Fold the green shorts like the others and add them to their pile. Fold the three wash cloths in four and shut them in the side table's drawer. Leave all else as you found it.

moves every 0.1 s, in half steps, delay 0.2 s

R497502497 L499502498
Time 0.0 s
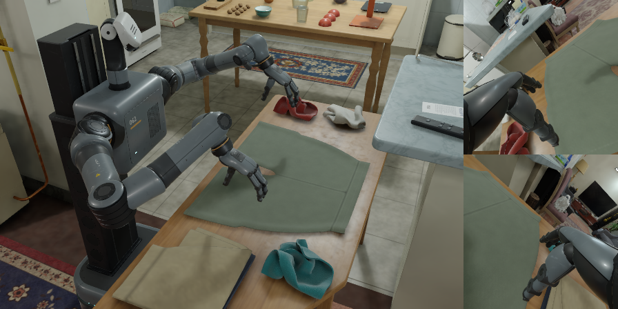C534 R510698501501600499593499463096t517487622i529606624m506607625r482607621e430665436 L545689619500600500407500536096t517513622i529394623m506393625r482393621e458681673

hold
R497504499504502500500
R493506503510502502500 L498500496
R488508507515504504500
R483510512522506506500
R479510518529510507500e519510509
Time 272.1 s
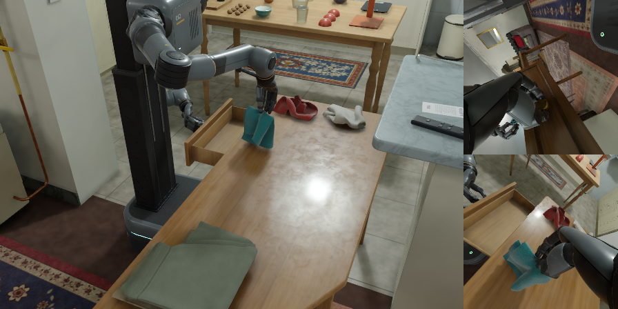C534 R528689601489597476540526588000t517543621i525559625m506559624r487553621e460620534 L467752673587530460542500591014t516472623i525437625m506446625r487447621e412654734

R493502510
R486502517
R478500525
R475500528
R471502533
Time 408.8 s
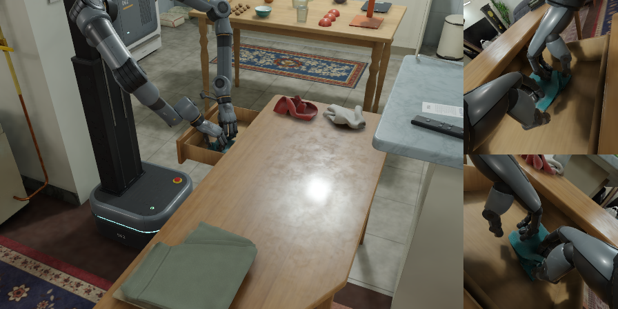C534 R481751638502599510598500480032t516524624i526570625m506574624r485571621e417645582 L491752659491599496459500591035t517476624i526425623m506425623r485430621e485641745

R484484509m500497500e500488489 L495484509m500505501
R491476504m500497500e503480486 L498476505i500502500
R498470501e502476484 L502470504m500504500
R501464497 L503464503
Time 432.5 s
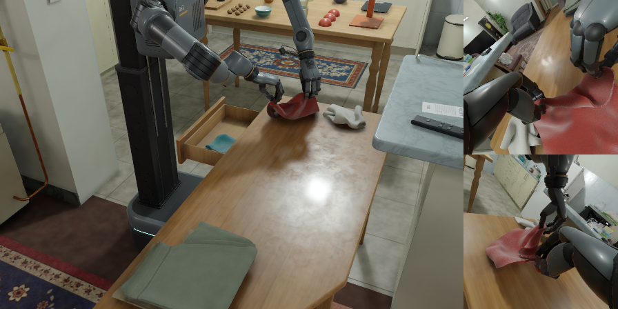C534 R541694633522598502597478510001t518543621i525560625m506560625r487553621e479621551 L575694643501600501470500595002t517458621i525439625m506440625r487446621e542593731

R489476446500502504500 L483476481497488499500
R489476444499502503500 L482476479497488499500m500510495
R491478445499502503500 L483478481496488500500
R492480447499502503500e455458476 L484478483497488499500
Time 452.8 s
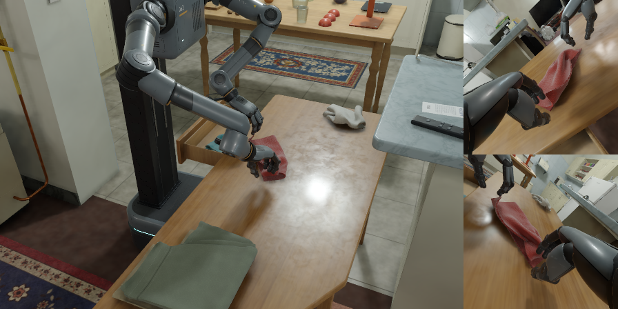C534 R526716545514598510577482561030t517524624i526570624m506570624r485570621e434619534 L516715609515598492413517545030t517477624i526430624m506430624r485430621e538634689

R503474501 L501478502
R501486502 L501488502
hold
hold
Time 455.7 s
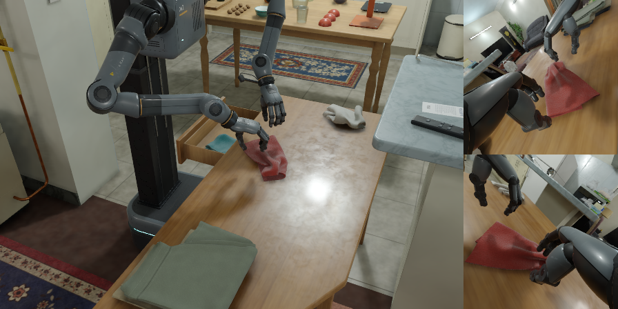C534 R518708571517598505598483501043t517517624i526577624m506577624r485577621e399651555 L538709614502599483463516592044t516483624i526423625m506423624r485423621e546612714

R495504553501536502500 L526500504497538503500
R494506555501536502500 L525500507498538505500
R495510559500536500500 L520500506498538505500
R497514558500534500500 L517500504497536503500
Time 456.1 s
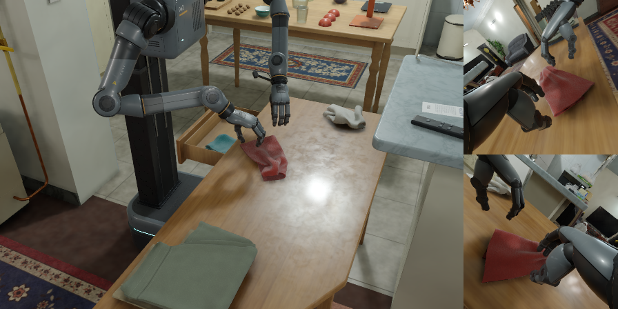C534 R517708581517598502595484475043t517517624i526577624m506577624r485577621e396666575 L544708615495598483491516598044t516483624i526423625m506423624r485423621e545615720

R498514555503534501500 L512500503499538503500
R497516549503536501500 L510500502499536503500
R499518542501536502500e514514572 L507500501499534503500
R502518534501532502500e516510547 L503502501499528503500
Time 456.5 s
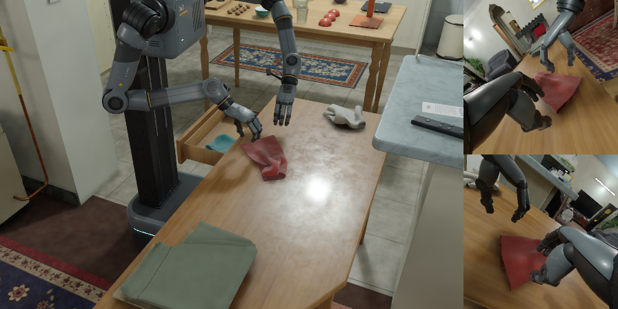C534 R516711593517599499586485450043t517517624i526577624m506577624r485577621e397674597 L547708616488598485518517597044t516483624i526423625m506423624r485423621e544621721

R504518524501526502500e516506517 L503500501
R503520516501516502500e512504497
R502522510500508500500e505502491 L500500500500500500500
R501524508e500502496
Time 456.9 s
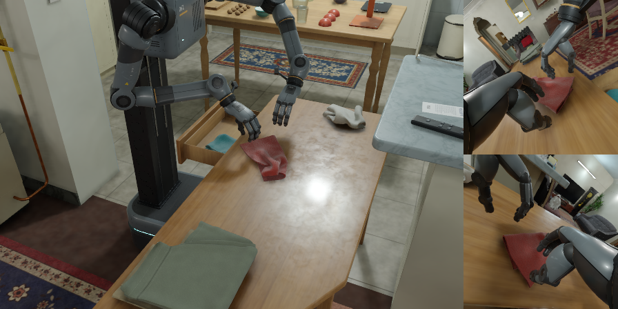C534 R516715599516599497573486433043t517517624i526577624m506577624r485577621e401676608 L547708616484598487533518593044t516483624i526423625m506423624r485423621e544623717

R502524505
R502522504
R501516502
R501512502 L501502502
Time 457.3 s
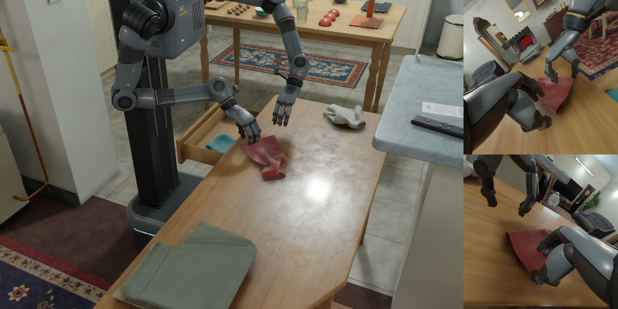C534 R516720600516599496571486431043t517517624i526577624m506577624r485577621e402677608 L547708616485598487533518593044t516483624i526423625m506423624r485423621e544623717

hold
hold
hold
R500504500
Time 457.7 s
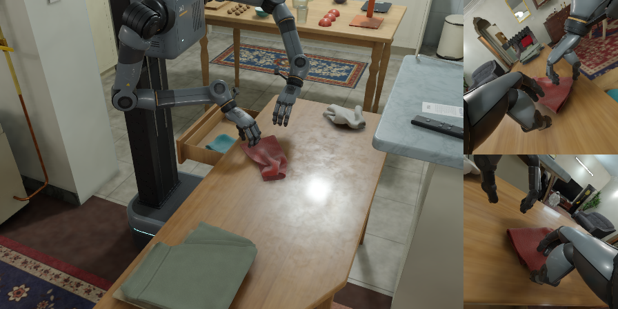C534 R516722600516599496571486431043t517517624i526577624m506577624r485577621e402677608 L547708616485598487533518593044t516483624i526423625m506423624r485423621e544623717

R500508500499500498500
R502508499498500496500
R502508499
hold
R501502502
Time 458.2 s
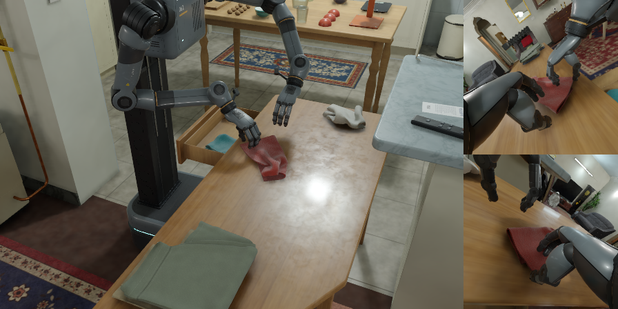C534 R516723600517598496571485431043t517517624i526577624m506577624r485577621e402676607 L547708616485598487533518593044t516483624i526423625m506423624r485423621e544623717

hold
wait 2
R501504502
hold
R501504502
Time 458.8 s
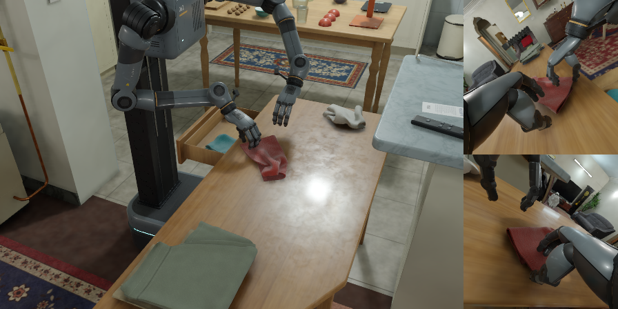C534 R517723600518598496571484431043t517517624i526577624m506577624r485577621e402676607 L547708616485598487533518593044t516483624i526423625m506423624r485423621e544623717

R501504502
R503506501
R503506501
hold
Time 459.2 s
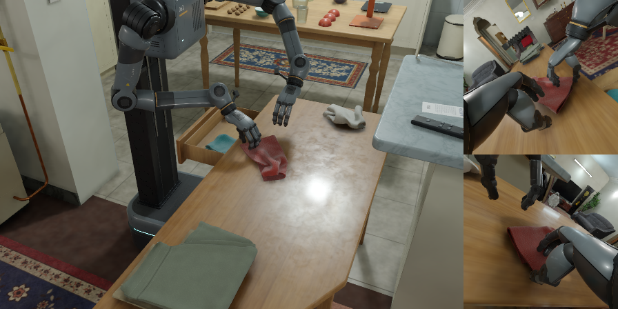C534 R517724600518598496571484431043t517517624i526577624m506577624r485577621e402676607 L547708616485598487533518593044t516483624i526423625m506423624r485423621e544623717

R501506502
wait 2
R500504500497500499500t501504500i500499500m500499500r500495500
R502504499t501511499i500495500m500498500r501494500
R504504498497500497500t501521496i499490499m500495499
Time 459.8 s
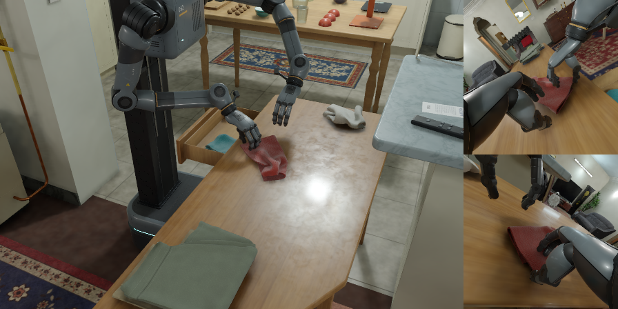C534 R517724600518598496571484431043t517517624i526577624m506577624r485577621e402677607 L547708616485598487533518593044t516483624i526423625m506423624r485423621e544623717

R505504498497500497500t502530491i499484497m500491498r500496500 L501500502
R504504498497500497500t503529489i499483495m500489497r500496500
R504504498t502517494i499488497m500491498r500495500
R504504498497500499500t501506499m500493499r501494500
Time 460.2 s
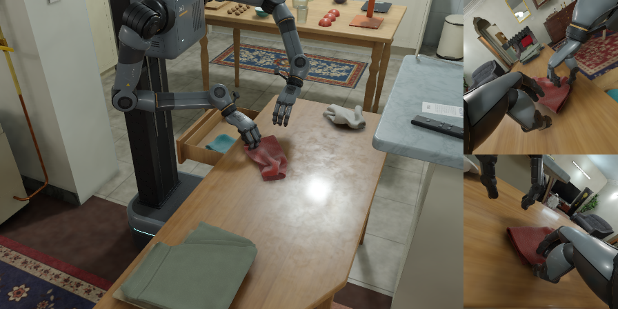C534 R518725599519598494571482432018t518535621i525567624m506572624r485571621e402677607 L547708616484598487533518593044t516483624i526423625m506423624r485423621e544623717

R505504498497500497500t499498502i500497500m500496500r500495500
R505506498497500497500t499498502m500496500r500495500
R505508498497500497500t499495503i500500501m500498501r500495500
R504506498497500497500t499497502i500499501m500498501
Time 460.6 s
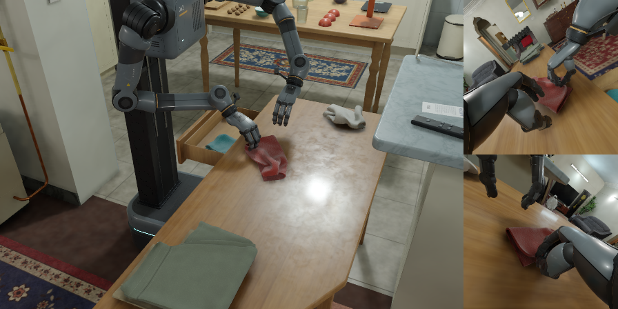C534 R519725598521597492570479432000t519547617i525558622m506564622r486564621e403677606 L547708616485598487533518593044t516483624i526423625m506423624r485423621e544623717

R503506497497500497500r500497500
R503508497497500497500t500506498i500494498m500495499r500498500
R503506497496500495500t501508498i499493498r500498500
R503506497495500493500t502514494i499490496m500493498
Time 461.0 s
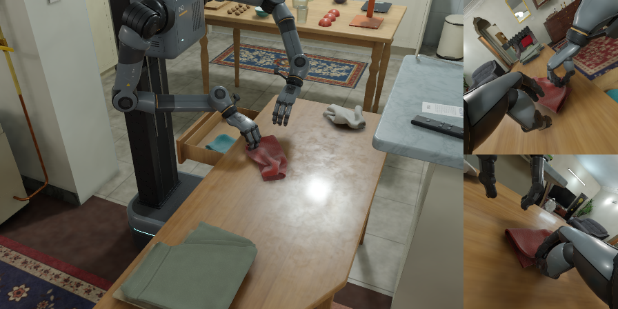C534 R519725598523597490570476433000t518546618i525558623m506562623r486560621e403677606 L547708616485598487533518593044t516483624i526423625m506423624r485423621e544623717

R504506498493500494500t502516493i499489496m500493498r500498500
R504506498493500494500t502516492i499488495m500492497r500498500
R504506498492500491500t502516492i499487495m500492497r500498500
R502504499492500492500t503516492m500492497r500498500
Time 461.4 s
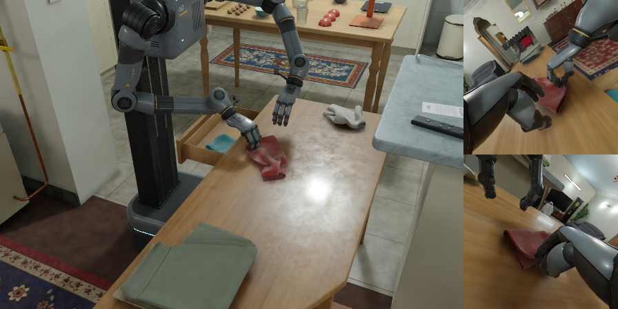C534 R520725597527595486569470434000t518548618i524556622m506560623r486558621e402677605 L547708616485598487533518593044t516483624i526423625m506423624r485423621e544623717

R500504500i499486495m500492497r500498500
R500506500t503517491m500492497r500498500
Ri499485494m500491497r500498500
hold
